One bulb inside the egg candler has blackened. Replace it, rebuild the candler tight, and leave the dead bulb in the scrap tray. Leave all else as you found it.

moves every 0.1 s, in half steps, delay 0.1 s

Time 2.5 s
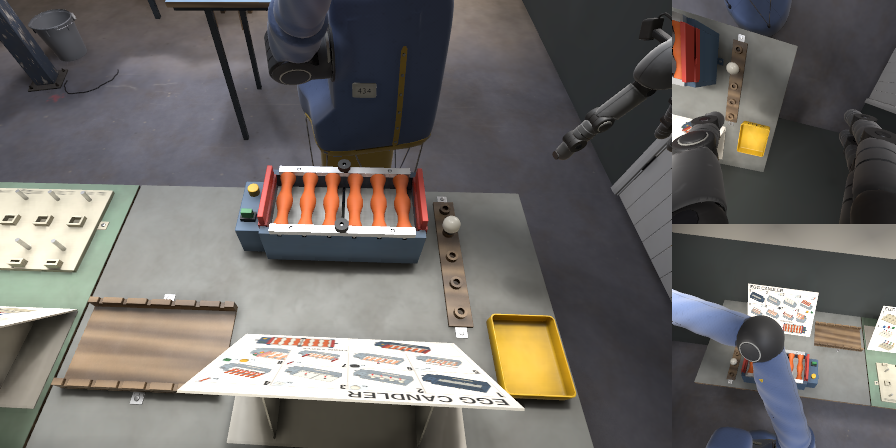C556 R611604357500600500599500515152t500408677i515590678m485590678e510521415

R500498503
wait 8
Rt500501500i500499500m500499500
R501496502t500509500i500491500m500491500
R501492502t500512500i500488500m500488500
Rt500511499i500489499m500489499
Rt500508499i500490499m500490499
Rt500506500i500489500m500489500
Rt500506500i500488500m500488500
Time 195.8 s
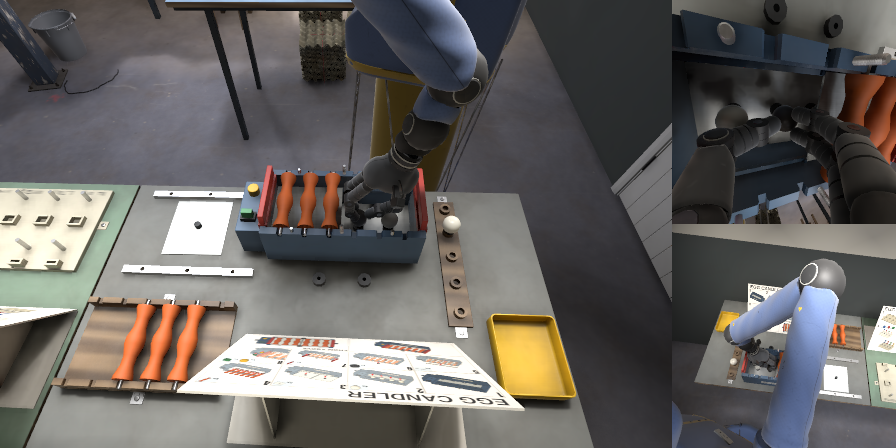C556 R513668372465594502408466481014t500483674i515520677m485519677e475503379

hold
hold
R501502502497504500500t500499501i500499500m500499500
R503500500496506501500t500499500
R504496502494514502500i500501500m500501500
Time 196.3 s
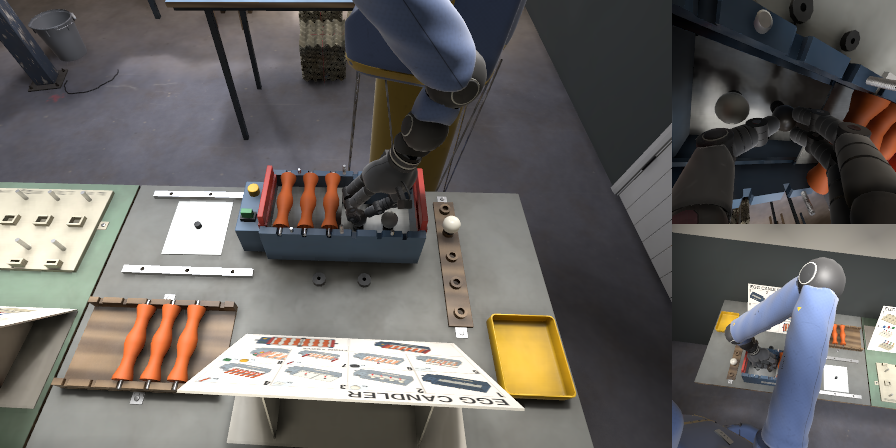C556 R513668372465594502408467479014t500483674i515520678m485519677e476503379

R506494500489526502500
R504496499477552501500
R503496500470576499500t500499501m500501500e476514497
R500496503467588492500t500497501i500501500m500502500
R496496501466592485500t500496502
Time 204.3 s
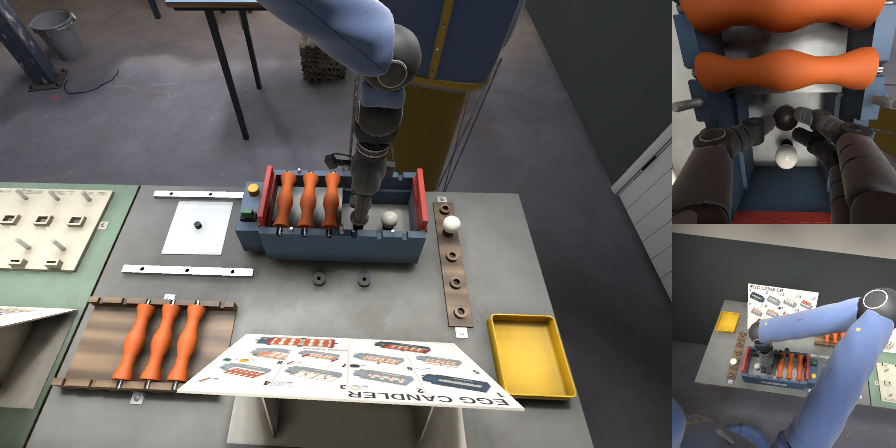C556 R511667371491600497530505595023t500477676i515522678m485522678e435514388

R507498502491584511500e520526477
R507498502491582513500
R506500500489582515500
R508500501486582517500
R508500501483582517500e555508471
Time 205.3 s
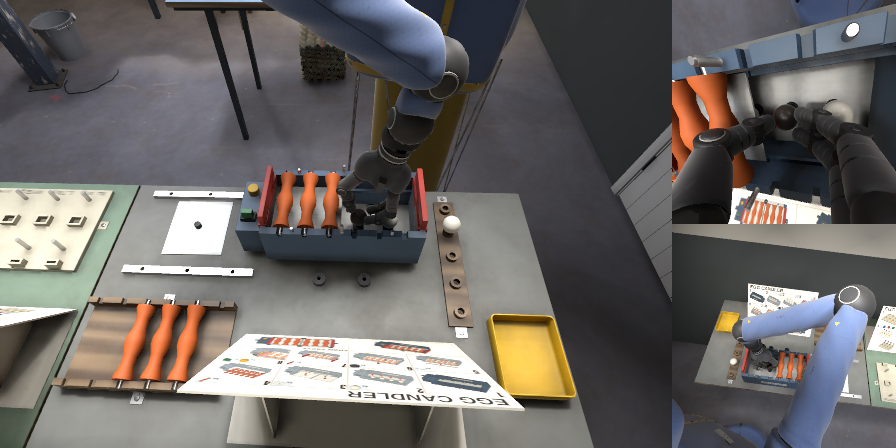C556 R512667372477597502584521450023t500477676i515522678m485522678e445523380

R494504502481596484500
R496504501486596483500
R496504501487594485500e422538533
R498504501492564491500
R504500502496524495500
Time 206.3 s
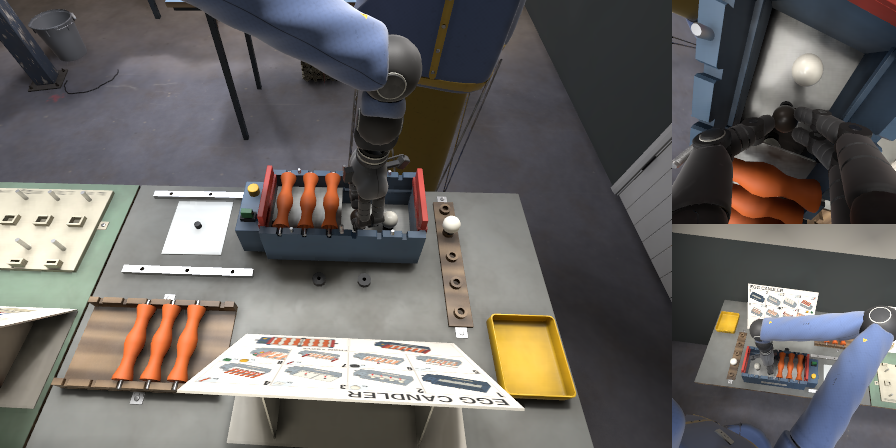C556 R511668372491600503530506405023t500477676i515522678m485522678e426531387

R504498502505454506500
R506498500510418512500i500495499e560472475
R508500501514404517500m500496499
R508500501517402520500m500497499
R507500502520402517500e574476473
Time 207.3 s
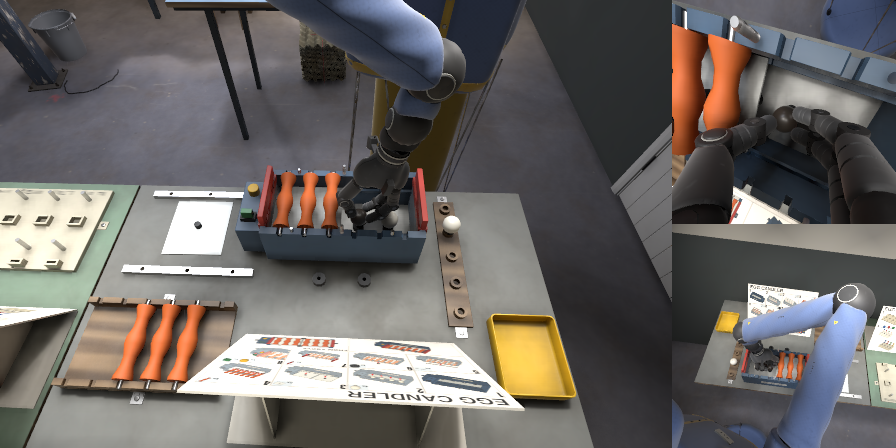C556 R511668372477597500588521542019t500480676i515520678m485521678e447520380

R494498500515418487500m500496499
R497500500513418484500
R497500500513418484500e435504532
R497500500509416487500
R500502500508414491500e467500520
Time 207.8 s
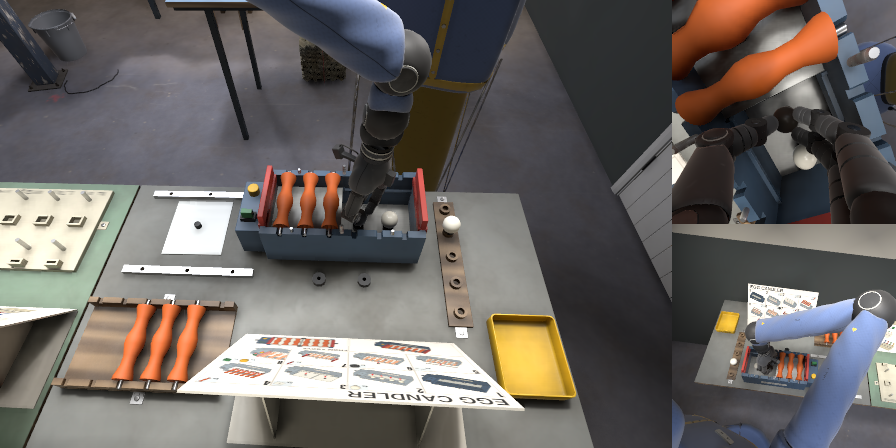C556 R511668371489599498539506592017t500481675i515521678m485521678e434518387

R503502500510410499500
R506502500509406508500e529484491
R510502499513402515500
R511504501518402521500e589476468
R513506502524402524500t500498501i500497499m500494498e607478465
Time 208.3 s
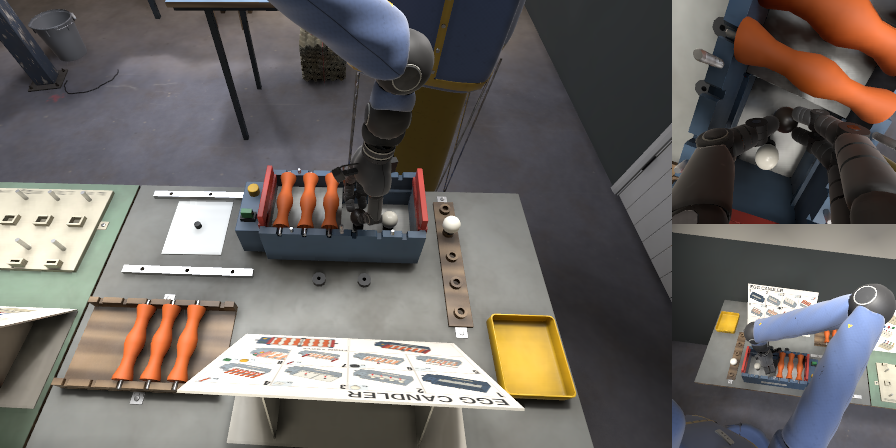C556 R512667371480598499444490582015t500483674i515519678m485521678e447511384

R513506502528404526500t500499501i500498499m500496499e616482466
R511508504531406524500e607488471
R508508503534408518500e590494478
R504508505535412510500e558494487
R500506503533414501500e524494498
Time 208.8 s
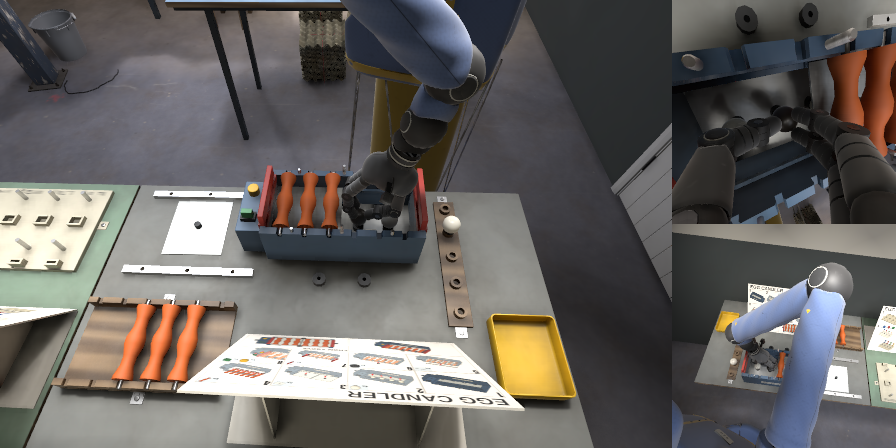C556 R513667371465594502406465503013t500484674i515519677m485520678e472505378

R497506503527432498500
R498506504514466498500
hold
hold
R501502502500504500500t500499501m500498500
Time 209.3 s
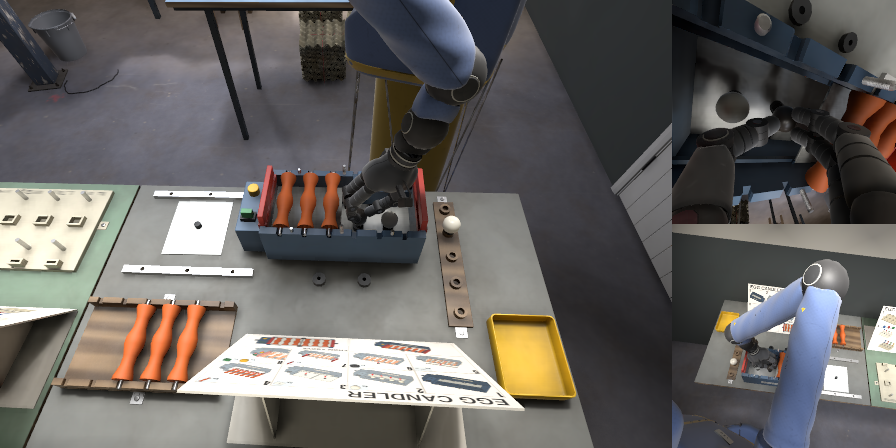C556 R513667371465594502408467477014t500483674i515519677m485520678e473504379

R503500503498506501500i500499500m500499500
R504496502494514502500t500499500i500501500m500501500
R504494502489526502500
R504496502479552503500
R503498500469576501500m500501500e478516496
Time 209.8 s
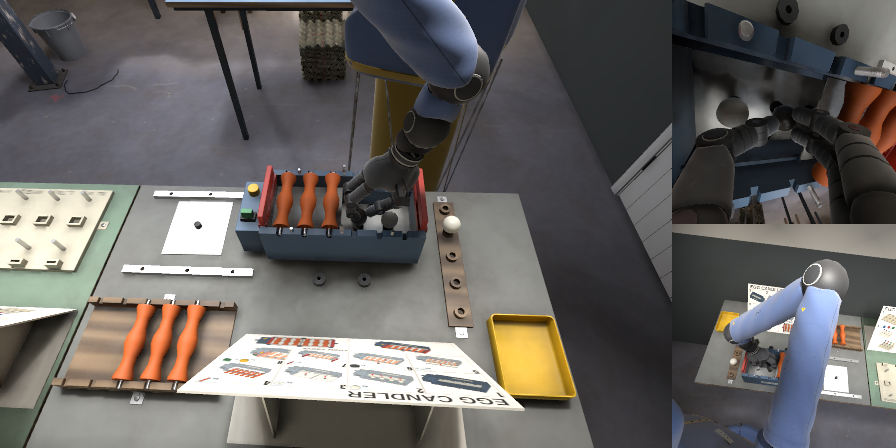C556 R514667371464593502407464502015t500482674i515520677m485520678e473505378

R500498500467588492500t500497501i500501500m500501500e449514505
R496496501466592485500t500496501m500501500
R491494502469594479500t500496502i500502501m500501500
R491496502473594475500t500497501e379526531
R491496502478594474500t500498501e385528536
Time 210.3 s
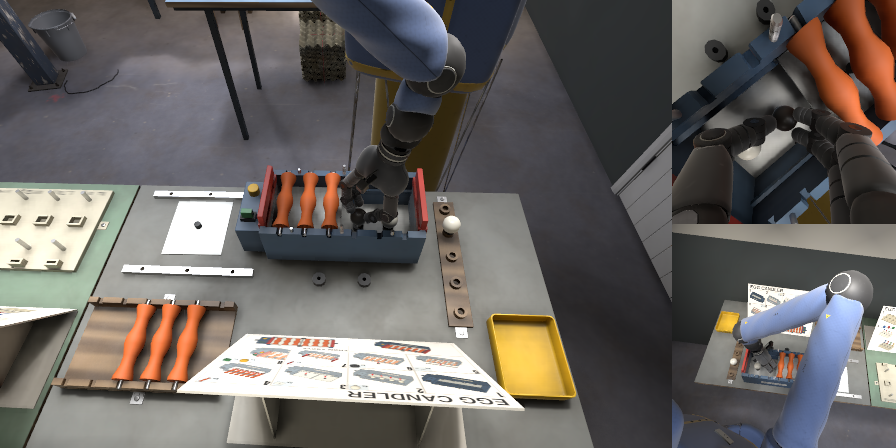C556 R512666371482598499451492587022t500478676i515522678m485522678e450510383

R493496501480596477500e395530535
R496496501486598483500
R498498501488596489500e448528516
R503498500490592498500
R504498502491588505500
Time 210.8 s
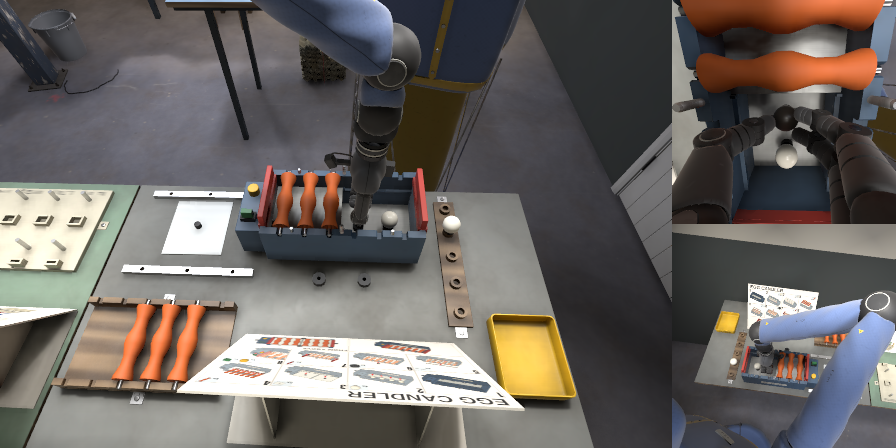C556 R511666371491600497530505595022t500477676i515522678m485522678e433516388

R507500502491584511500e520526477
R508500501491582513500
R507500502489582515500
R507498502486582517500
R508498501483582517500e555508471
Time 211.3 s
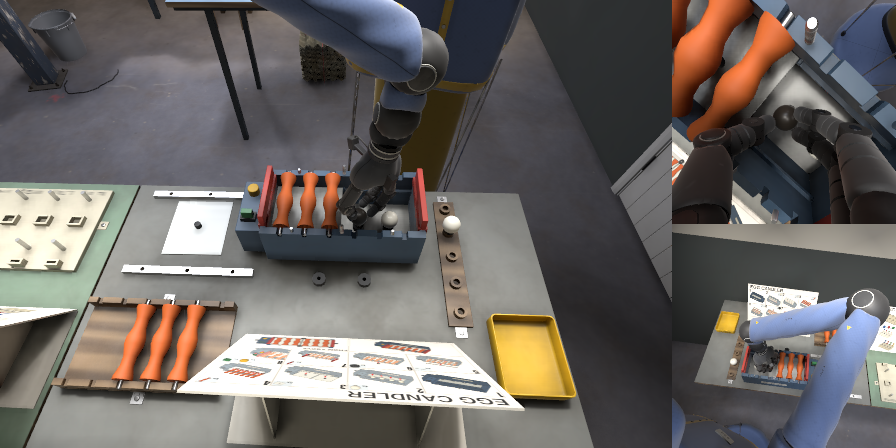C556 R512666371476597500590522536022t500477676i515522678m485522678e443521381

R507500502481586511500
R504498502480588507500e515510490
R500498503477592501500e497496503
R498498501476594494500e469502513
R497500503478594487500
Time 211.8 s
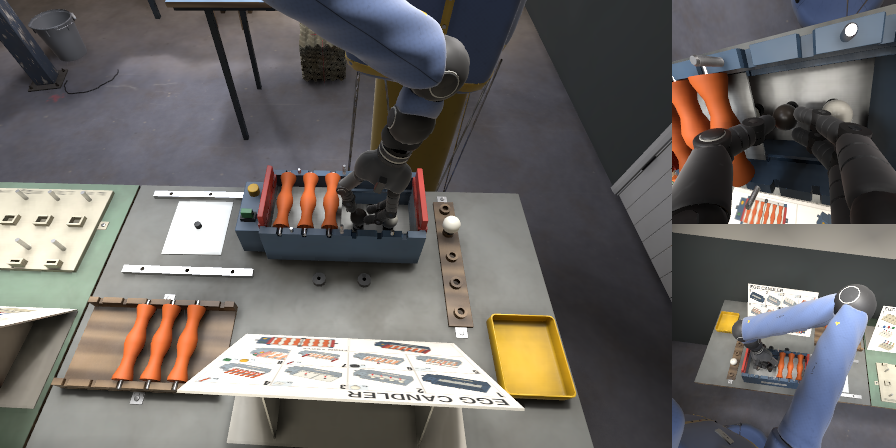C556 R512666372475597502588524458022t500477676i515522678m485522678e446522380

R494502502480596483500e413536531
R494504502486596483500
R497506503487594485500e421540531
R500504500492564491500
R503500500497524497500
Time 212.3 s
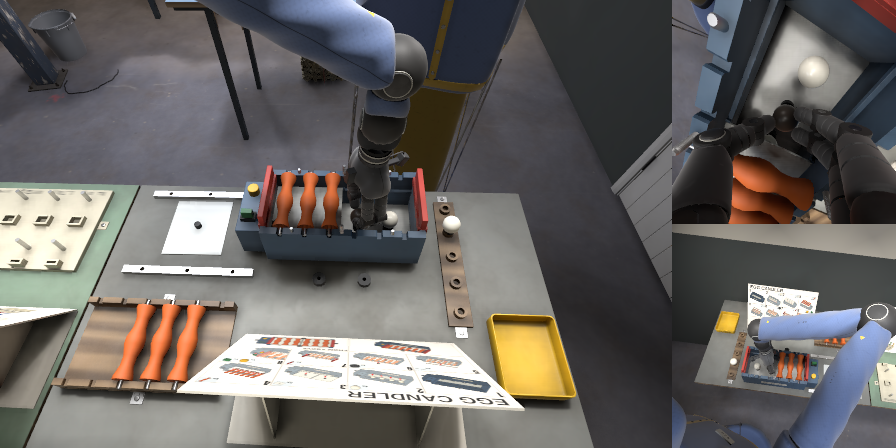C556 R510668372491600503528506404023t500477676i515522678m485522678e427530387

hold
hold
R503500503500496500500t500499500i500497499m500498500
R503500503501488502500t500502499
R504498502505454506500t500505499i500496499m500497499e526486488
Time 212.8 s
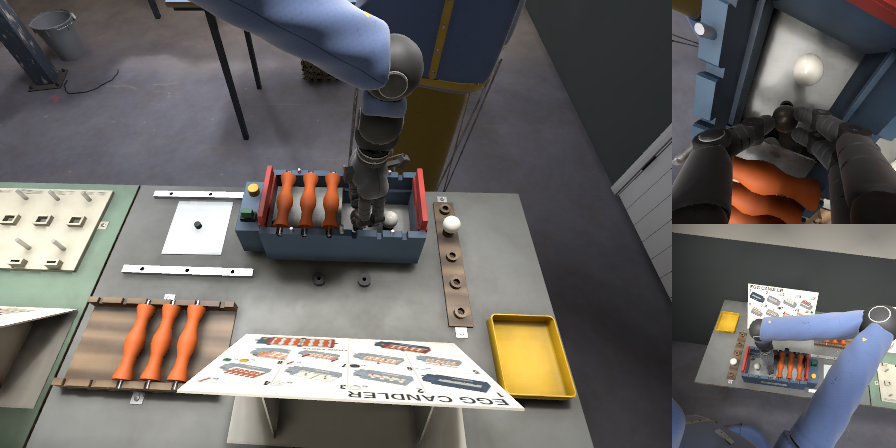C556 R511668372490599503531506405023t500476676i515522678m485521678e427530387

R506498500510418512500
R508500501514402517500i500496499e578472467
R508500501519400518500m500497499
R507500502522402516500i500496499e577478473
R504500502523404512500
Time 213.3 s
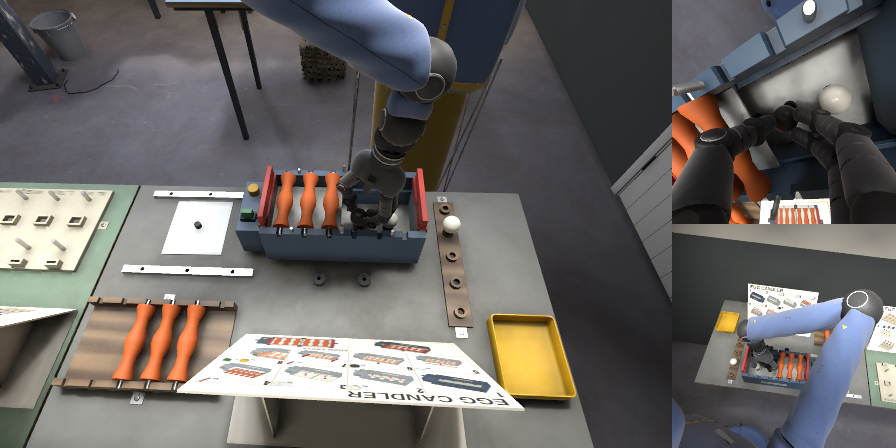C556 R512668372473596502593526474020t500478676i515520678m485520677e446522380

R501500502522408504500e527482495
R500500500521412497500
R497498500519414491500e473488515
R497498500518416487500i500498500
R496498501515418484500e447496527
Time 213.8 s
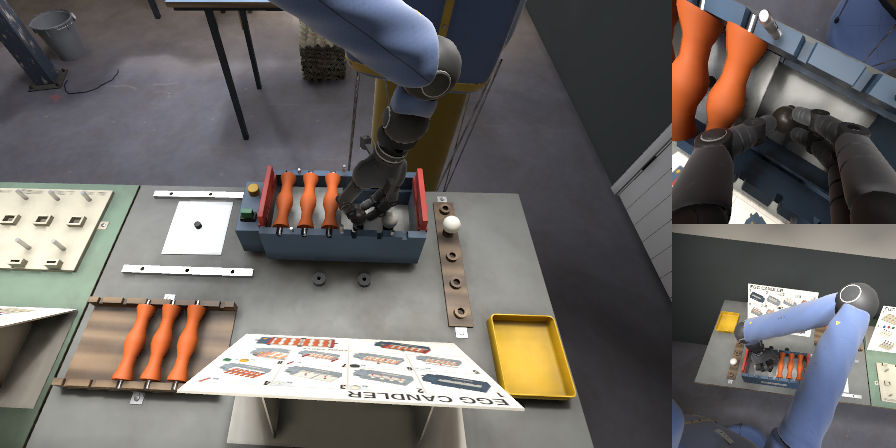C556 R511667371479598499581518556019t500479676i515519678m485520677e445518382

R496500501513418484500
R497500500511418485500
R500500500511416488500e453502525
R503502500509414492500
R504502502509410498500e495492507
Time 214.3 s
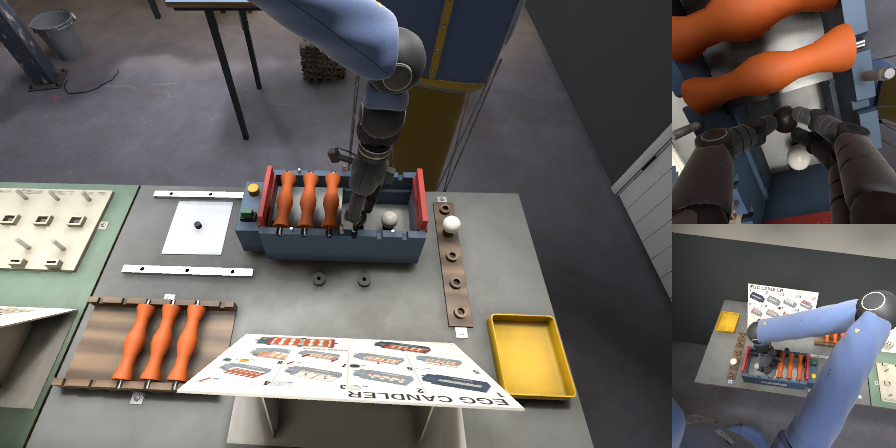C556 R511667371491600497515504599018t500480675i515520678m485521678e434516388

R507502502511404506500
R510502502515402514500e561480479
R511504501518402521500e587476469
R511506501522402526500e609478464
R513506502526404527500i500499499e617482465
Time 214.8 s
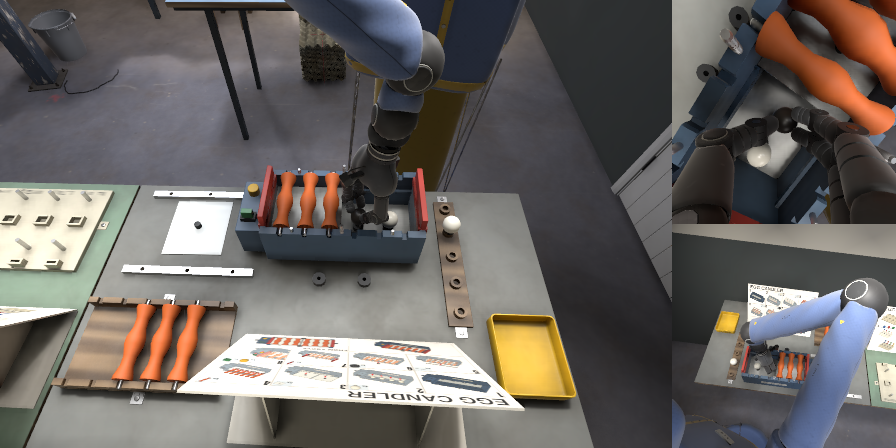C556 R512667371478597499437486576015t500483674i515518678m485521678e453509382

R511508504531406524500e607488471
R507508505534408518500e588492479
R503508503535410510500i500498499e559494489
R501504502534414502500t500500501e527492498
R500502503528432499500
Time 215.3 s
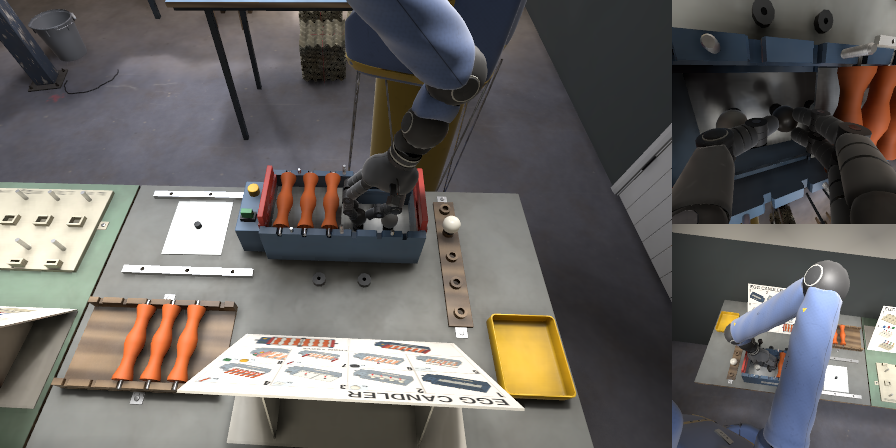C556 R513668371465594501406465494016t500482675i515520677m485521678e473504379

R500502503514466498500
hold
hold
R503500500i500497500
R504498502498506501500t500501500i500499500m500499500
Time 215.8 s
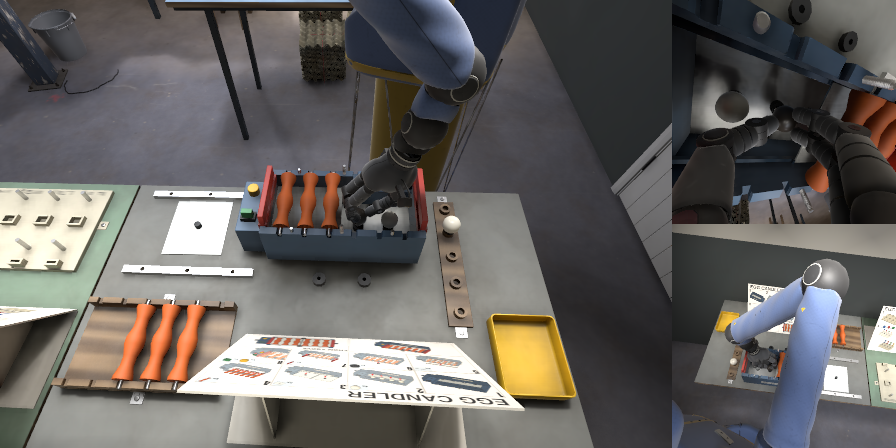C556 R513667372466594502408467478016t500481675i515520678m485520677e473504379

R506494500494516502500t500499500i500501500m500501500
R506492500489526502500t500498500i500502500m500503500
R504494502479550503500t500496500i500504500m500505500e493506498
R501496502469574501500t500488500i500510500m500510500
R500498500468586493500t500489501i500509500e452516502
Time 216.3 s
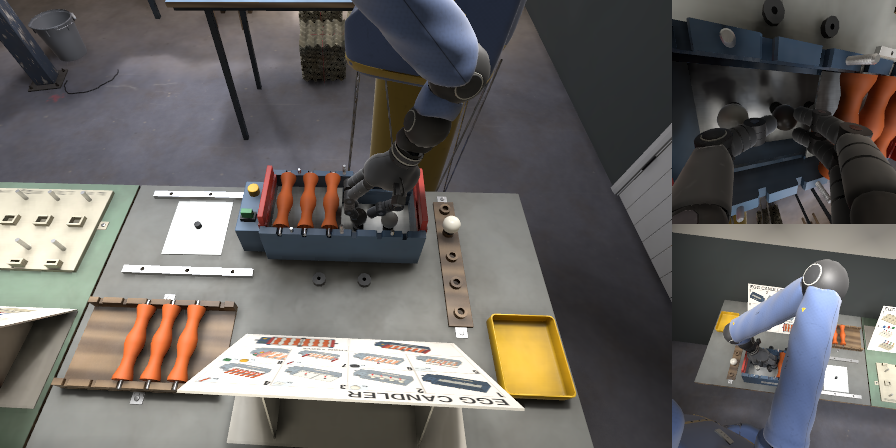C556 R514666371465594501408465519026t500476675i515525678m485525677e472505379

R496498501468588485500t500491501i500507500m500506501
R493496501470588481500
R491496502473588478500e393524526
R491496502478590477500m500501500e388524533
R494496502482590476500e393530535
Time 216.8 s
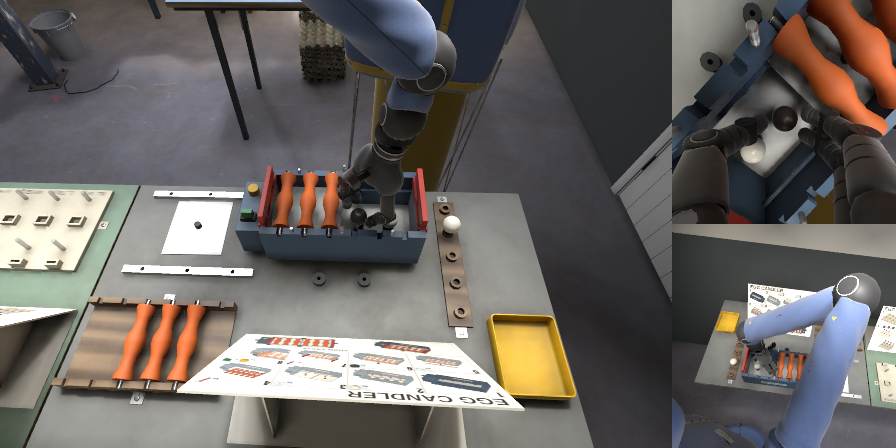C556 R511666371485599498462496592041t500467676i515531678m485531678e446510385

R496496501484590482500
R497496500488590486500
R503498500490590495500e471520506
R503498500491588502500
R506498500491586508500
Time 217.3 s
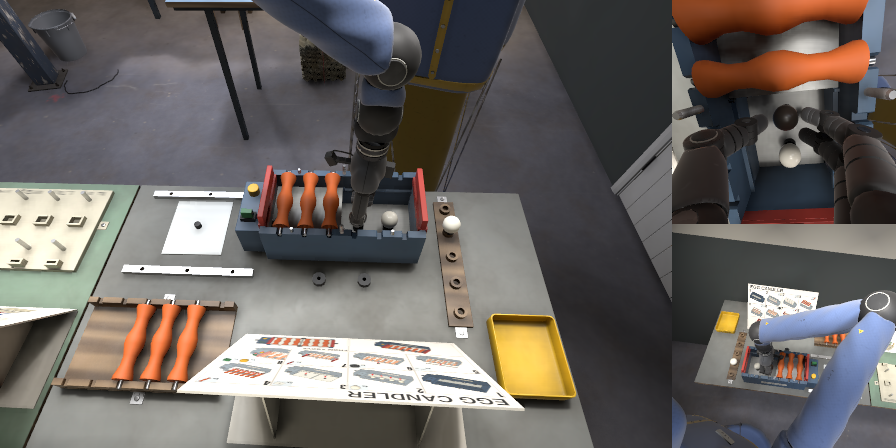C556 R511666371490599497538506592042t500467676i515531678m485532678e434516388

R507500502492582512500e540506476
R508502501494558518500
R510506499500524524500
R508512501503504519500
R501516502
